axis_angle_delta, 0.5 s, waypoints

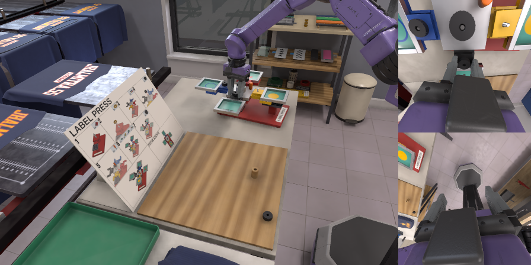R 358 11 389, 0 0 -100, 0 -100 0, 94. L 522 472 119, 0 0 -100, -84 -54 0, 34. Base. Camera -416 963 693, 76 -27 -59, -35 -93 -4

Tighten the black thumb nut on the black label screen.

right position: 0.0 0.0 0.0
left position: 0.1 0.0 0.0; rotation: 0.00 0.00 1.00 74.9
base: 0.0 0.0 0.0
